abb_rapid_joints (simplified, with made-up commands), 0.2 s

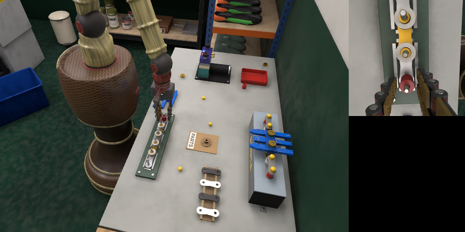R joints 32 6 44 106 0 23 -118, 395 -226 845, 0 0 -100, -100 6 0, 32. Torso joints 222. Base. Camera 562 -970 1623, -11 69 -72, 99 16 0
MoveAbsJ [31.9,6.1,44.2,106.1,0.2,23.4,-118.5], v10, fine, tool0;
g_MoveTo 32.2;
Set_torso [221.9];
Set_base [0.0,0.0,0.0];

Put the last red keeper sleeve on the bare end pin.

MoveAbsJ [31.8,3.7,42.7,107.2,0.2,26.1,-118.3], v150, fine, tool0;
Set_base [0.1,0.1,0.0];
